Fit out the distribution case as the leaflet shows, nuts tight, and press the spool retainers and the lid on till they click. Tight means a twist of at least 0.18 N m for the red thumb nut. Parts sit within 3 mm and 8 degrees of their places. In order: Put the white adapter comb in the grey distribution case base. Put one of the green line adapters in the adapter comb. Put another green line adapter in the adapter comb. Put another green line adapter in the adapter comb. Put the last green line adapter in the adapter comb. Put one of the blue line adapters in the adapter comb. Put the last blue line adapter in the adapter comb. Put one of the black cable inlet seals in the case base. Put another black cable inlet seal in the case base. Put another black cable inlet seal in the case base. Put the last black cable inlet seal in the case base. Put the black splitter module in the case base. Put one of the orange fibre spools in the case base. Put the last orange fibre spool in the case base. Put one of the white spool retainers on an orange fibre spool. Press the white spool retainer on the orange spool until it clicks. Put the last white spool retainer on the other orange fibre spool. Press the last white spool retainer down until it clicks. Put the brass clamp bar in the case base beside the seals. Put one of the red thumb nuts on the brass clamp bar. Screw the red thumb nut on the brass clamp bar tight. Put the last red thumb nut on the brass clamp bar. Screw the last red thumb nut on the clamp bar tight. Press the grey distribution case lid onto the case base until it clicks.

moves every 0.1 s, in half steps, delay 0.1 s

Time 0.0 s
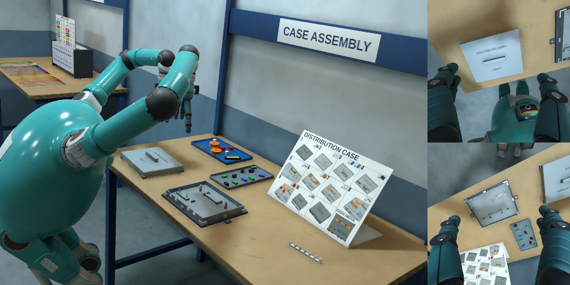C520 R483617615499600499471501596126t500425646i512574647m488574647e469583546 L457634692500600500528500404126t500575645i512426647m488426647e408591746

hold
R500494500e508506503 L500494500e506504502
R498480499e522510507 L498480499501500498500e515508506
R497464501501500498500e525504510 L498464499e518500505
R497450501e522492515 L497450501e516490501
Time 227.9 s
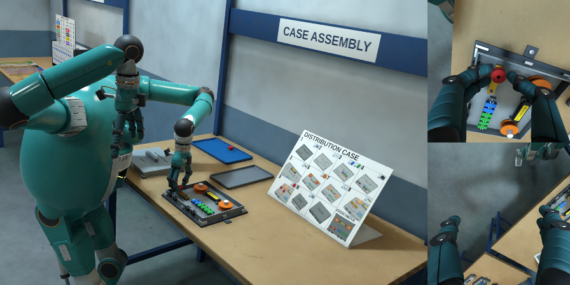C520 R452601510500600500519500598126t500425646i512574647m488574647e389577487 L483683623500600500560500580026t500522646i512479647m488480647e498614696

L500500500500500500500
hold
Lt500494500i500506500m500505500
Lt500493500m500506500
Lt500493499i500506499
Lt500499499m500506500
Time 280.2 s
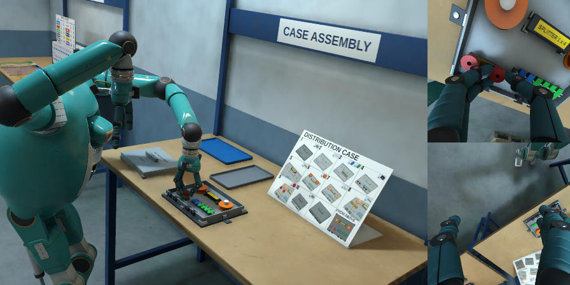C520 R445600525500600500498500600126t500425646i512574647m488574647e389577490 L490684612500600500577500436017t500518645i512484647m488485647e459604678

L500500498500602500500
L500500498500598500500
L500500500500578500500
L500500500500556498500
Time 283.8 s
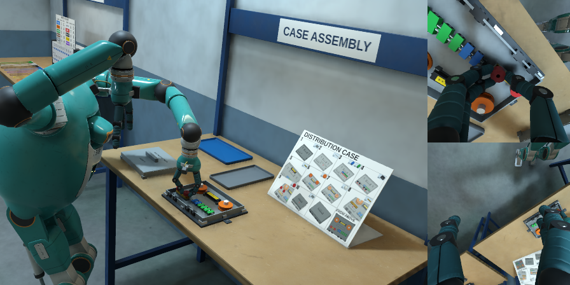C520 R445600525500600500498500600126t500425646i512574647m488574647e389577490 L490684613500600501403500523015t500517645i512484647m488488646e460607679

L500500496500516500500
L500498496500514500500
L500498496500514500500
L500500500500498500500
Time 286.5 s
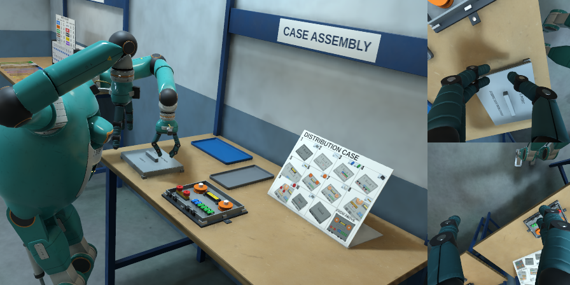C520 R445600525500600500498500600126t500425646i512574647m488574647e389577490 L463666663501600500403501477029t500523646i512478647m488477646e443590730

L435510615500462502500e395488590
L438512609500464502500e388492581
L452516584500472502500e412498553
L468522553500482502500
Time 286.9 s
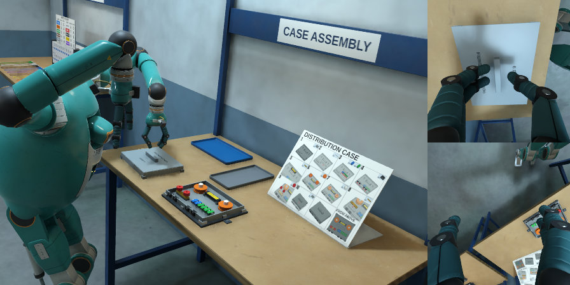C520 R445600525500600500498500600126t500425646i512574647m488574647e389577490 L450668688500600499413500451029t500523646i512478647m488477646e420587751

L486514527502490502500
hold
L502500502500500500500
hold
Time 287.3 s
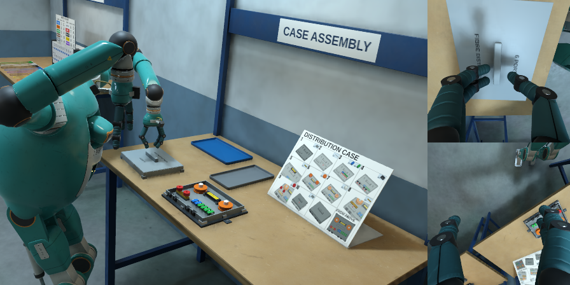C520 R446601525500600500498500600126t500425646i512574647m488574647e389577490 L447671693500600500416500445029t500523646i512478647m488477646e412588755

L500500500
hold
L500506500
L500514500
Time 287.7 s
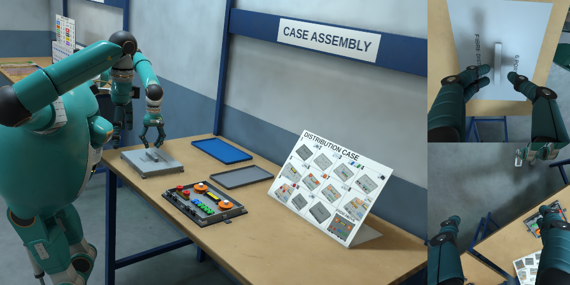C520 R445600525500600500498500600126t500425646i512574647m488574647e389577490 L447671693500600500416500446029t500523646i512478647m488477646e412588755

L502524502
L502534504
L500540504
L500540502
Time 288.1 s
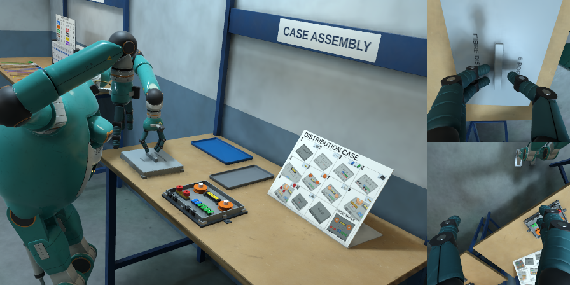C520 R445600525500600500498500600126t500425646i512574647m488574647e389577490 L447678693500600500416500445029t500523646i512478647m488477646e414591755

L500532502
L500522502
L500512500
hold
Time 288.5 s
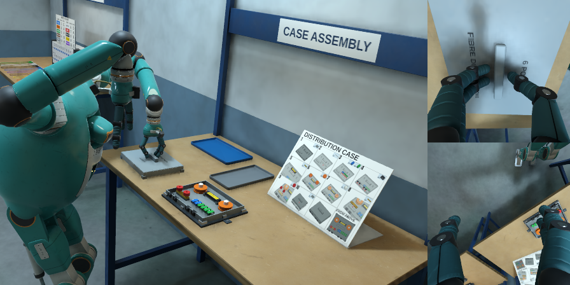C520 R445600525500600500498500600126t500425646i512574647m488574647e389577490 L447683693500600500416500446029t500523646i512478647m488477646e416594754

L500500500
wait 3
Lt500494500i500506500m500504501
hold
Li500506499m500504500
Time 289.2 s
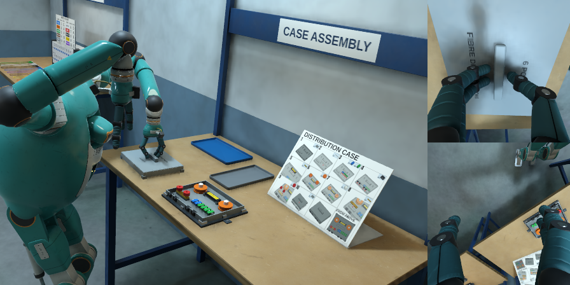C520 R445600525500600500498500600126t500425646i512574647m488574647e389577490 L447683693500600500416500446025t500521646i512480647m488479647e416594754

Lt500494500i500507500m500506500
Lt500494500i500506500m500506500
Lt500494500i500505500
Lt500500499i500500499m500506499
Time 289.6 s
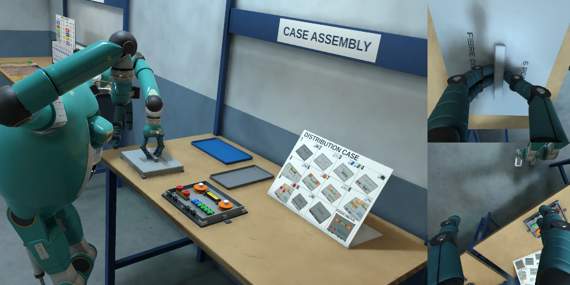C520 R445600525500600500498500600126t500425646i512574647m488574647e389577490 L447683693500600500416500446013t500515647i512485648m488485647e416594754

Lt500496498i500504498m500503499
Lt500489495i500509496m500507497
Lt500482493i500514495m500511495
L500494500t500480491i500516494m500513494
L500480500
L502460498
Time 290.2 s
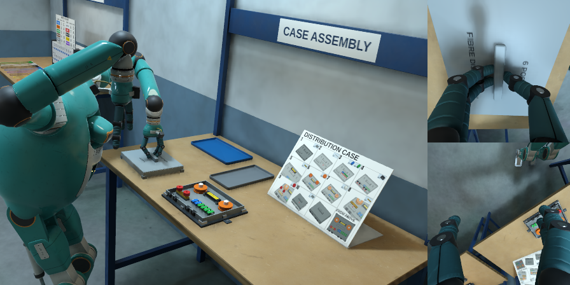C520 R445600525500600500498500600126t500425646i512574647m488574647e389577490 L447683693500600500416500446011t500514646i512486647m488486647e416594755

L505440492m500513495
L516434479
L533452455502498500500e548482468
L547470434
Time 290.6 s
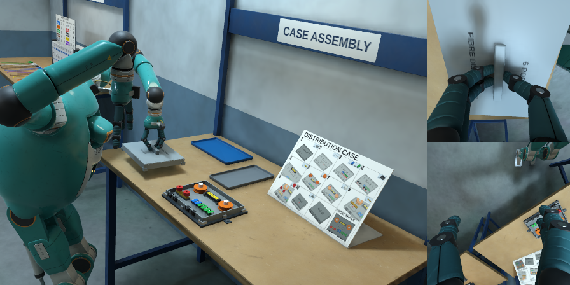C520 R445600525500600500498500600126t500425646i512574647m488574647e389577490 L450670690500600500416500445011t500514646i512486647m488486646e418588752

L555482428500498500500
L556486425
L554490426500498500500
L554492426
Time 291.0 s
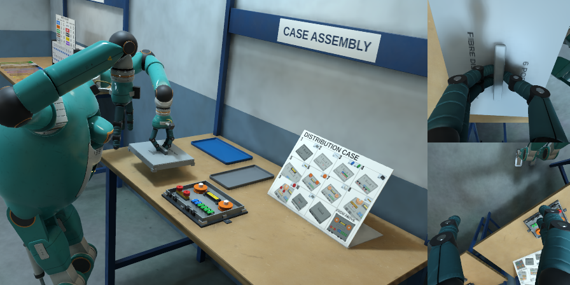C520 R446600525500600500498500600126t500425646i512574647m488574647e389577490 L461667674500600500417500444011t500514646i512486647m488486647e435589740

L554494426500498500500e561502431
L554494426500498498500e555500430
L554494426e549504430
L555496428500498498500e543508429
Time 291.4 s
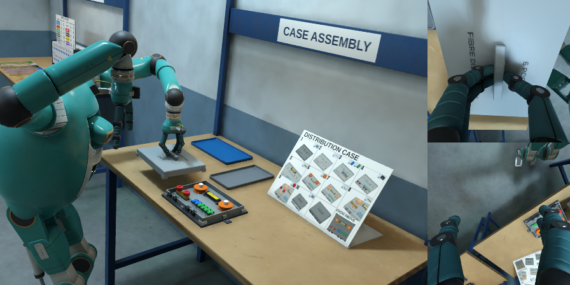C520 R446601525500600500498500600126t500425646i512574647m488574647e390577490 L471666660500600501418500443011t500514646i512486647m488486647e445590728

L554498426e540508425
L554498426e536510423
L554502426500498500500e532514421
L556498425e526512418
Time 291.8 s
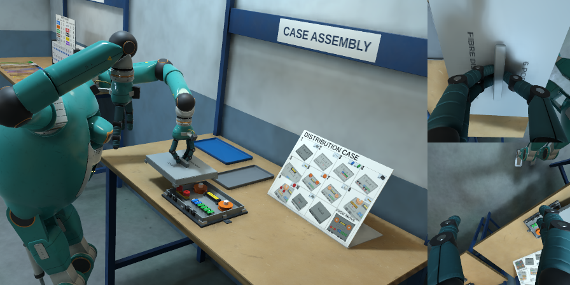C520 R445601525499600500498500600126t500425646i512574647m488574647e390577490 L483666644500600501418500442011t500514646i512486647m488486647e454592711

L552502426498498498500e522514416
L552504426
L555506428500498498500
L555508430
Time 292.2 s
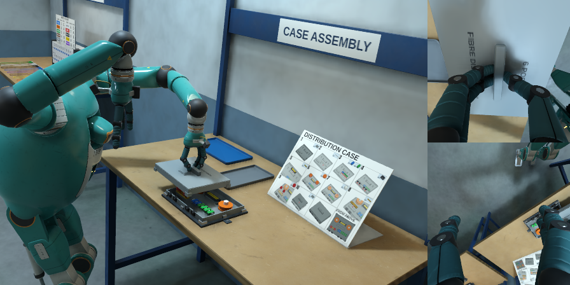C520 R445600525500600500498500600126t500425646i512574647m488574647e390577490 L496666626500600500419500441011t500514646i512486647m488486647e459597687

L549510434500498498500
L540512447
L527514464
L515512481
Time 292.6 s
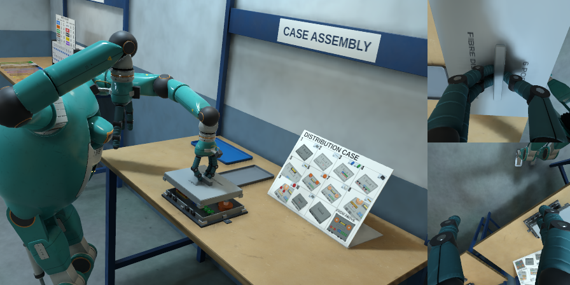C520 R445601525500600500498500600126t500425646i512574647m488574647e390577490 L506669612500600500420500440011t500514646i512486647m488486647e458602669

L506508494
hold
hold
hold
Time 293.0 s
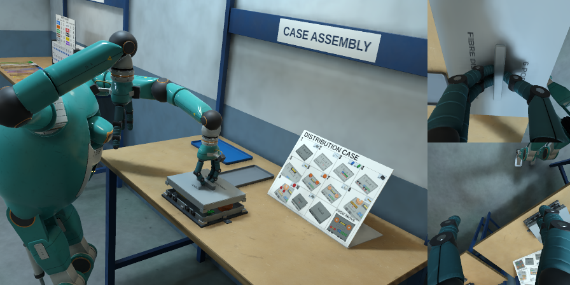C520 R445600525500600500498500600126t500425646i512574647m488574647e390577490 L507670611500600500420500440011t500514646i512486647m488486647e458603667

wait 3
L500506500t500479490i500518493m500516493
L500514502500500498500t500471484i500524489m500523489
L500522502500498498500t500470483i500525488
L502522502500498498500
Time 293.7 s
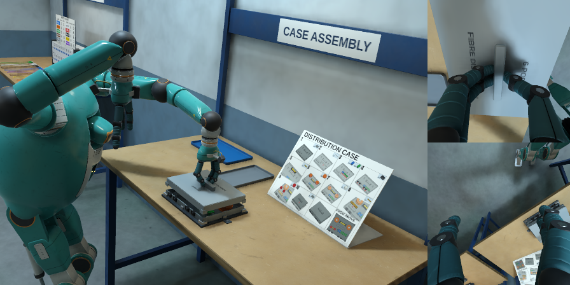C520 R445601525500600500498500600126t500425646i512574647m488574647e390577490 L507673611501600500420501440010t500513645i512487647m488486646e458604668

L500522500m500524489
L500520500
L500516500
L502512502
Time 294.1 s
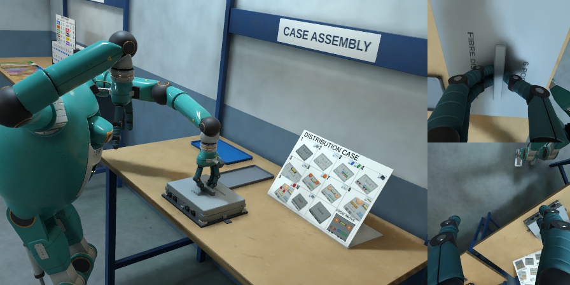C520 R445600525500600500498500600126t500425646i512574647m488574647e390577490 L507677611502600500421501439010t500513645i512487647m488487646e458606668

L502516502
L500520500
L500522500
L502522500
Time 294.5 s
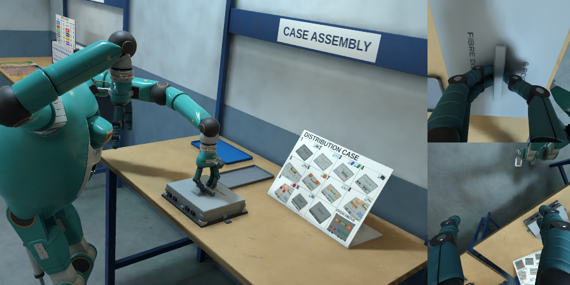C520 R445600525500600500498500600126t500425646i512574647m488574647e389577490 L507677611502600500421502439009t500513645i512487647m488487646e458606668

hold
hold
L502514502
L502508502
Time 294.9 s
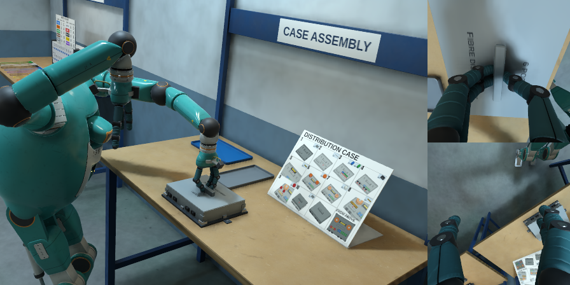C520 R445601525500600500498500600126t500425646i512574647m488574647e390577490 L507677611502600500421502439009t500513645i512487647m488487646e458607668

L502502500
L502498500
hold
L502498500
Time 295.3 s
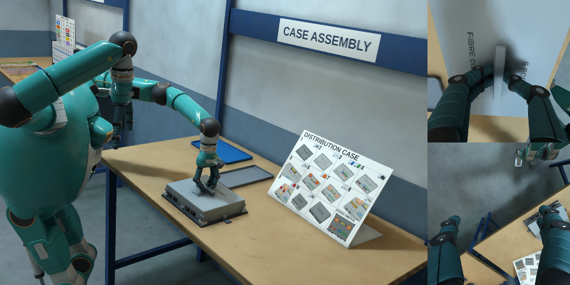C520 R445601525500600500498500600126t500425646i512574647m488574647e390577490 L507677611502600500421501439010t500513645i512487647m488487646e458606668

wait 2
L502500500t500484493i500513495m500512495
Lt500499500i500501500m500501500
Lt500501500i500499500m500499500
Lt500502500i500497500m500497500
Lt500503499i500496499m500496499
Lt500506499i500493499m500493499
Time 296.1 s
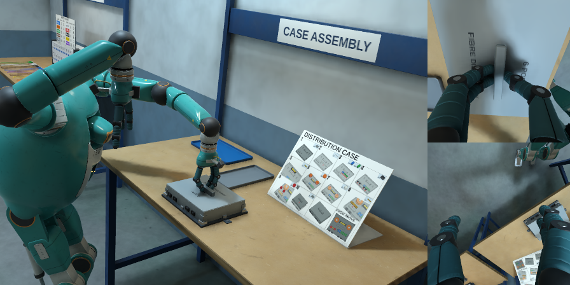C520 R445600525500600500498500600126t500425646i512574647m488574647e389577490 L507677611502600500421501439015t500516646i512484647m488484647e458606668

Lt500507499i500495500m500495500
Lt500504500
Li500499500
hold
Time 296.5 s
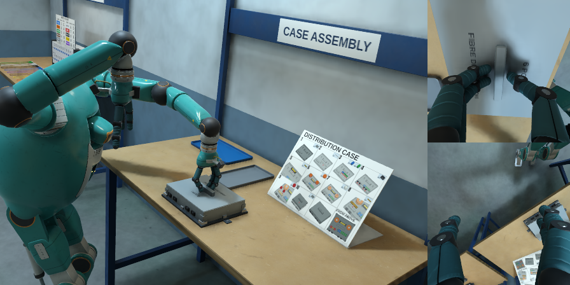C520 R445600525500600500498500600126t500425646i512574647m488574647e390577490 L507677611502600500421501439026t500522645i512479647m488479646e458606668

L500498500
L500494500
L500482500
L500464500
L496438502
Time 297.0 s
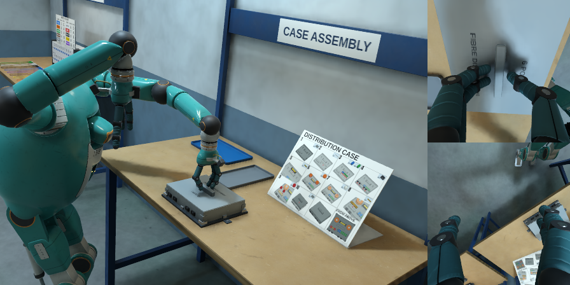C520 R445600525500600500498500600126t500425646i512574647m488574647e390577490 L507673611502600500421501439026t500522645i512479647m488479647e458604668

L488408507
L471392516
L448396528
L427418540
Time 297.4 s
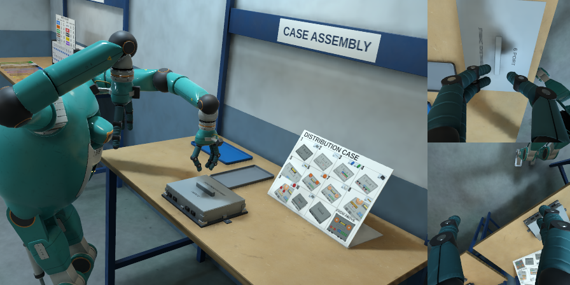C520 R445600525500600500498500600126t500425646i512574647m488574647e389577490 L501652615502600500421502439026t500522645i512479647m488479647e458590678

L413442547
L417464544
L438484533e488474553
L463496519
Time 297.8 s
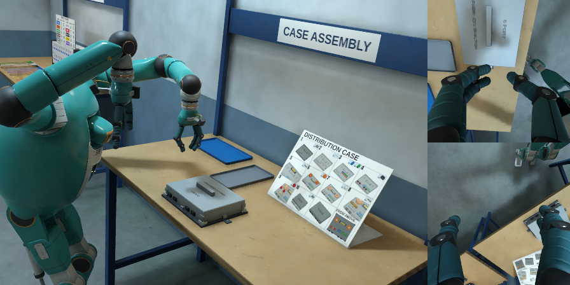C520 R445600525500600500498500600126t500425646i512574647m488574647e390577490 L485642624503600500421502439026t500522645i512479647m488479647e456582694

hold
hold
hold
hold
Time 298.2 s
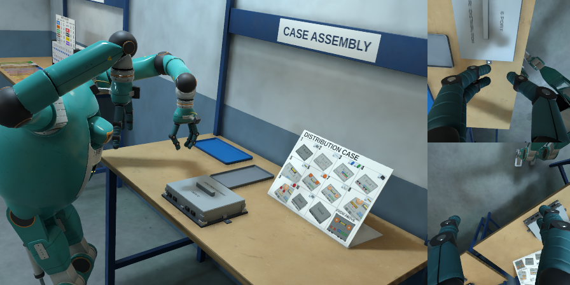C520 R445600525500600500498500600126t500425646i512574647m488574647e390577490 L483642624502600500421502439026t500522645i512479647m488479647e456581695

hold
hold
hold
hold
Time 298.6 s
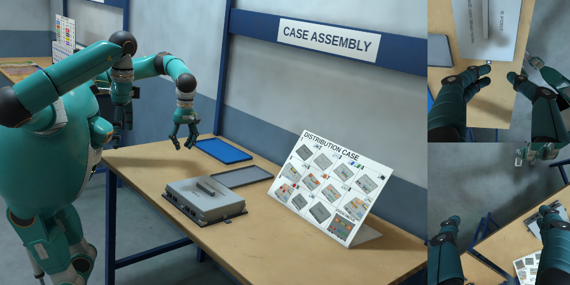C520 R445600525500600500498500600126t500425646i512574647m488574647e390577490 L483642624502600500421502439026t500522645i512479647m488479647e456581695

hold
hold
hold
hold
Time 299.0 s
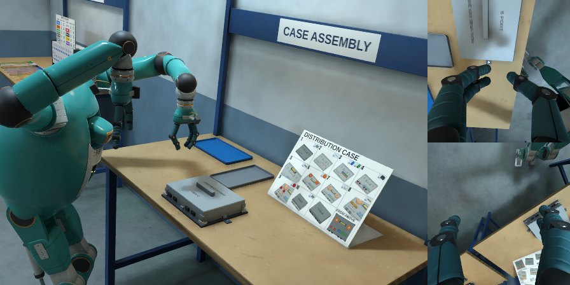C520 R445600525500600500498500600126t500425646i512574647m488574647e390577490 L483642624502600500421502439026t500522645i512479647m488479647e456581695

done
